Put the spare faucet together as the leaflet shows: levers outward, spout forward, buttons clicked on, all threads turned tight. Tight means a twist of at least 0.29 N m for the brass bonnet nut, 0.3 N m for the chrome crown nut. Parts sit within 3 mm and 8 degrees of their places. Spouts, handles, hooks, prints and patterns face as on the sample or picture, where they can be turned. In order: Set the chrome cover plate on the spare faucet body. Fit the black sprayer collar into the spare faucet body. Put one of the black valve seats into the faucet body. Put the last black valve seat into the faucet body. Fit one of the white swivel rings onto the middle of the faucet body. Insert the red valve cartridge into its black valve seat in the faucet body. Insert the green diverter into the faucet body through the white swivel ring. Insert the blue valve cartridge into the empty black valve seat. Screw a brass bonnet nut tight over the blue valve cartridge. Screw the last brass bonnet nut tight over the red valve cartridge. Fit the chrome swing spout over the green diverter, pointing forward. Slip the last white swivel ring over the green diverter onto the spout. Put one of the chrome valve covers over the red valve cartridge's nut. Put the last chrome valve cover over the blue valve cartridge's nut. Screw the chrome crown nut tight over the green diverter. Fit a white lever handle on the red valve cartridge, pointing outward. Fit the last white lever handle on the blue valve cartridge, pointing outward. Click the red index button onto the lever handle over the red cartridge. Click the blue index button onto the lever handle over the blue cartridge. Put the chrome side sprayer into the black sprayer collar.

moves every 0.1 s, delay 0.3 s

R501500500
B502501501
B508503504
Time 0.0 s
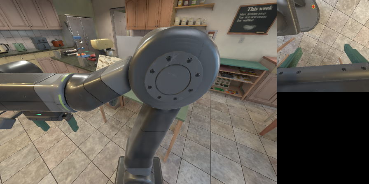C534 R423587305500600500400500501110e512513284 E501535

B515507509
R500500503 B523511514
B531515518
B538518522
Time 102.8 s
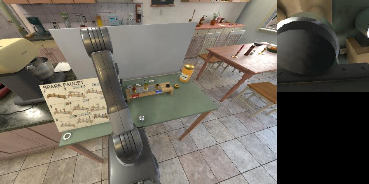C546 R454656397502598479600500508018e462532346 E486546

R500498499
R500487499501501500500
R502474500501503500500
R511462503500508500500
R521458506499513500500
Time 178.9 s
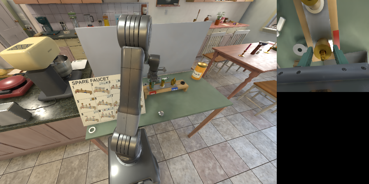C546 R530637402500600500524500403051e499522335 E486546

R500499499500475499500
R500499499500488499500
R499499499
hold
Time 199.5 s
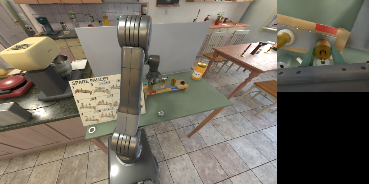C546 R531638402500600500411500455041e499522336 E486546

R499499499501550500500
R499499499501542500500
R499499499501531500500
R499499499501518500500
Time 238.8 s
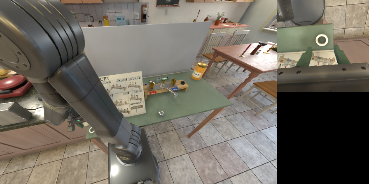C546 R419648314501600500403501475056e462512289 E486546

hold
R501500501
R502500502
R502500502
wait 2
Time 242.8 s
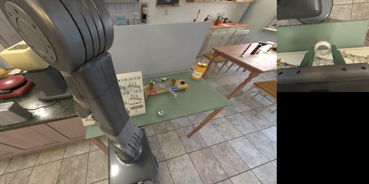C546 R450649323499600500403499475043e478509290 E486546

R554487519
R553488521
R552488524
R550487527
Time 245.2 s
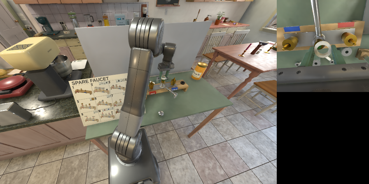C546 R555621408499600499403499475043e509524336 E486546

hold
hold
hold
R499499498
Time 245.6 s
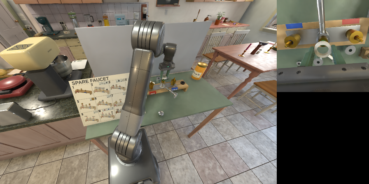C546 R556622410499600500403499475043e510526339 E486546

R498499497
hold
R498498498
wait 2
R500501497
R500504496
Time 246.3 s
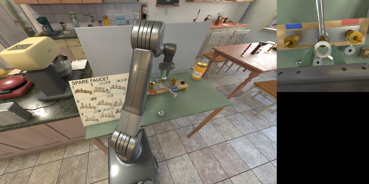C546 R556622410499600500403499475043e510526338 E486546

R500509495500500499500
R500513495
R500511497
R500508498
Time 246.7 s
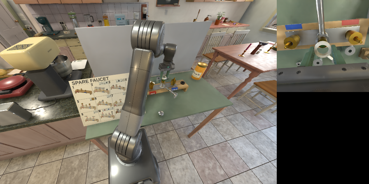C546 R556622409499600500403499475043e510526338 E486546

R499504498
R498502498
R499501499
hold
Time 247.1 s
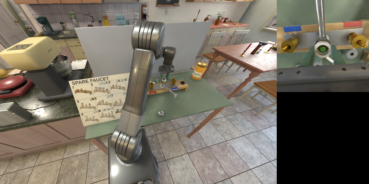C546 R557627408500600500403500475043e511526339 E486546

R499501499
R499501498
hold
hold
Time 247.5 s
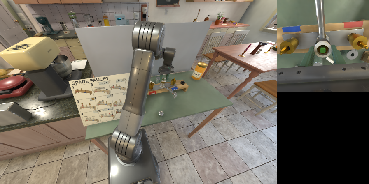C546 R556628408500600500403500475043e511527340 E486546

hold
R499503499
R499508499
R499509499
R499507499
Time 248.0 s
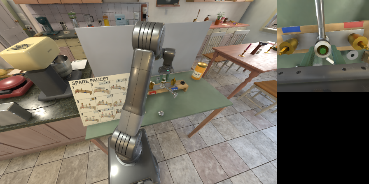C546 R556629408500600500403500475043e511527340 E486546

R499505499
R499505499
hold
R499502498
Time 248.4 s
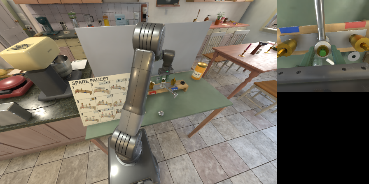C546 R556632408500600500403500475043e511528341 E486546

hold
hold
R499499499500500500500
hold
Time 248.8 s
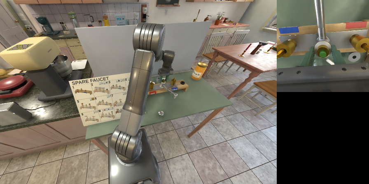C546 R556633408500600500403500475043e511528342 E486546

hold
hold
R499499499500500500523
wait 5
R499495498
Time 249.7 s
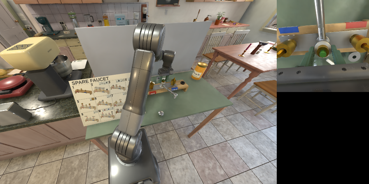C546 R556633408500600500403500475046e511528341 E486546

R499485498
R499478504
R499479517
R499489531
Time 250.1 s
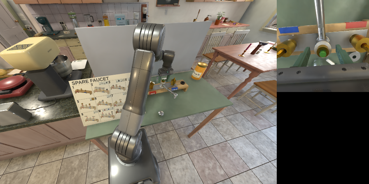C546 R556632408500600500403500475066e511528341 E486546

R500506541
R500520545
R499527545
R499528543
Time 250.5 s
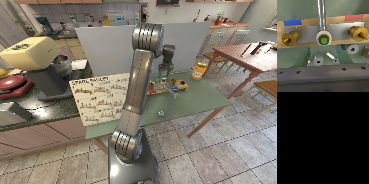C546 R556625414500600500403500475066e511529344 E486546

R499528540
R499527534
R499524525
R500518515
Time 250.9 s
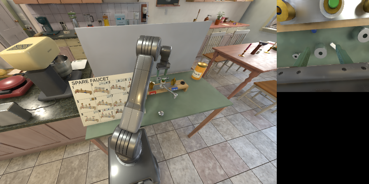C546 R556636435500600500403500475066e514544359 E486546

R500510506
R499504501
hold
hold
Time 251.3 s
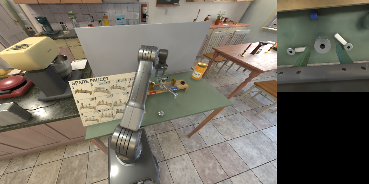C546 R556646447500600500403500475066e515557369 E486546

hold
R500505500
R499512501
R499517500
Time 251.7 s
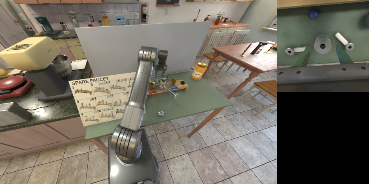C546 R556648447500600500403500475066e515557370 E486546

R499518499
R500516499
R499513499
R499509499
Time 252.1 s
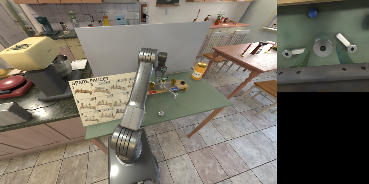C546 R556653448500600500403500475066e515560371 E486546

R499505499
R499502499
hold
hold
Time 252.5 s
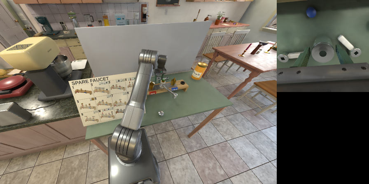C546 R556659448500600500403500475066e516562373 E486546

hold
R500499498500500500460
R500499498500500500460
R499499499500500500460
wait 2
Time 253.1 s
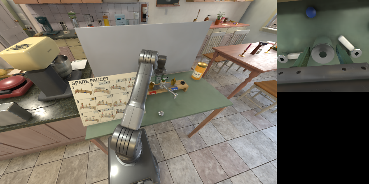C546 R556659448500600500403500475066e516563373 E486546

R500499498500500500490
R499492498500500500490
R498480497500500500490
R494466491
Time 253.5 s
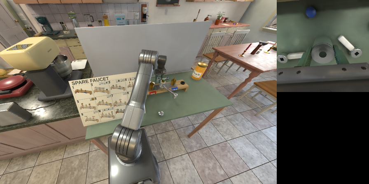C546 R556659448500600500403500475053e516563373 E486546

R489457482
R483454473
R479457467
R477461463
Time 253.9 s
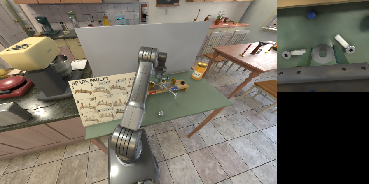C546 R555650445500600500403500475053e515558370 E486546

R477463462
R477465461
R476466461
R475467461
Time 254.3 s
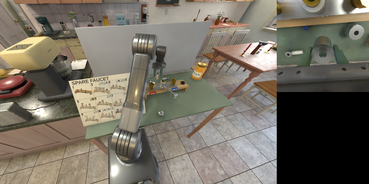C546 R546632432500600500403500475053e509540357 E486546

R476469461
R478475465
R482484471
R488492480
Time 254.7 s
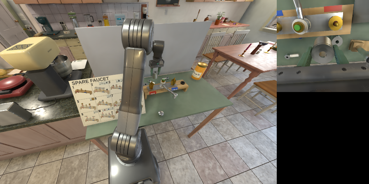C546 R536618416500600500403500475053e502525340 E486546

R494498490
R497501496
hold
hold
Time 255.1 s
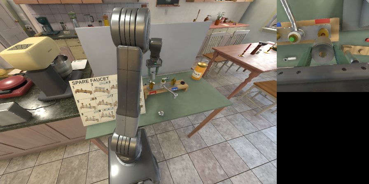C546 R530612405500600500403500475053e497518327 E486546

hold
R501506495
R502514491
R502519491
R501520495
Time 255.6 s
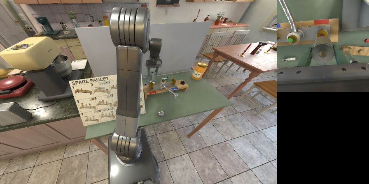C546 R530613405500600500403500475053e497517326 E486546

R500519498
R499516498
R499511498
R499507499
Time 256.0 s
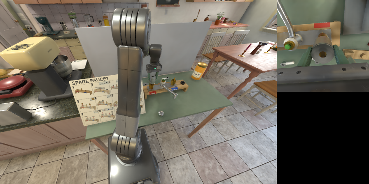C546 R531622402500600500403500475053e498518328 E486546

R499504499
R500502499
hold
R499500499
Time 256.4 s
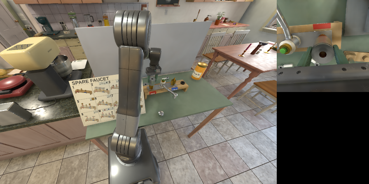C546 R530626402500600500403500475053e498519330 E486546

R499501499
R499502498
hold
hold
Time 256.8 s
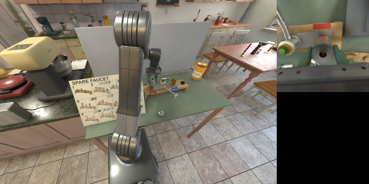C546 R530627402500600500403500475053e498519330 E486546

hold
R500503499
R500507499
R499510499
R499511499
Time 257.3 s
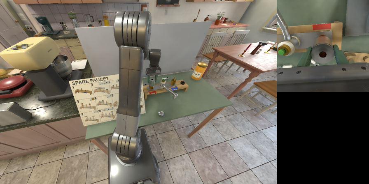C546 R530628402500600500403500475053e498519331 E486546

R499514499
R500516499
R500513499
R499509499
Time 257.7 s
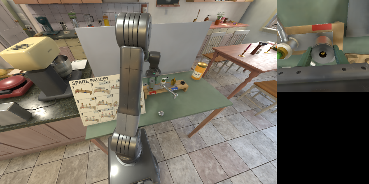C546 R530633402500600500403500475053e499521333 E486546

R499505499
R499503498
hold
hold
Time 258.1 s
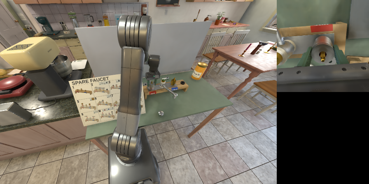C546 R531638402500600500403500475053e499522336 E486546

hold
R500500499500500500513
hold
hold
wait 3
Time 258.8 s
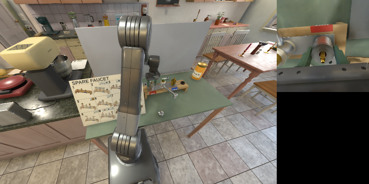C546 R531639402500600500403500475053e500523336 E486546

R499493499
R499482499
R499469499
R499457499
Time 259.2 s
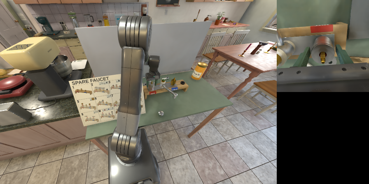C546 R531639402500600500403500475066e499523337 E486546

R494466508499502500500
R487490523498504500500
R482515533498506499500
R482528534497507499500
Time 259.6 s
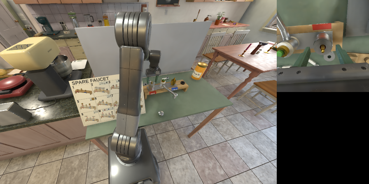C546 R530627402500600500403500475066e498519330 E486546

R483533529497507500500
R487536524498507500500
R490534516499506500500
R494528509499504500500
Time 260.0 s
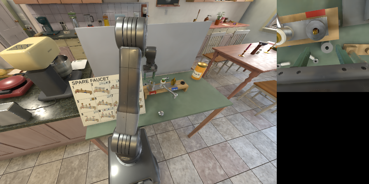C546 R525628412501600497402500481066e496525341 E486546

R497519503
R499510500500501500500
R499504499
hold
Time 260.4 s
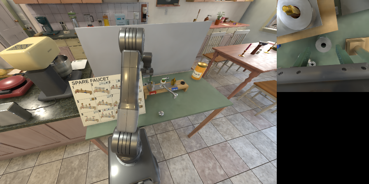C546 R520643422500600493400500491066e495534353 E486546

hold
hold
R500505499
R500512499
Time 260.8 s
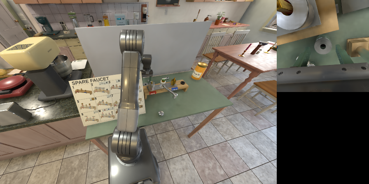C546 R520648423500600493400500492066e496535355 E486546

R499517499
R499518499501500499500
R499517499
R500514499
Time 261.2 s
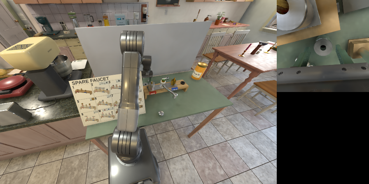C546 R520651423500600493400500492066e496536356 E486546

R500509499
R500506499
R499502499
R499500499
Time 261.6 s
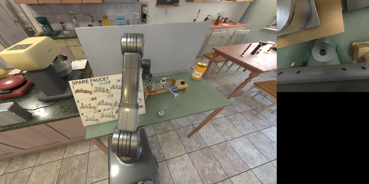C546 R520658423501600493400500492066e496539359 E486546

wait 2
R500499499500500500460
R500499499500500500460
R499499499500500500460
R499499499
R499499499500500500460
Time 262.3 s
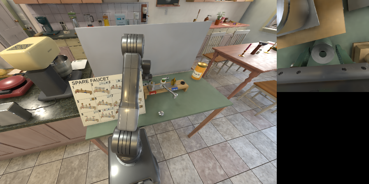C546 R520659423501600493400500492066e496540360 E486546

R500499499500500500490
R501493499500500500490
R502481499500500500490
R510469502
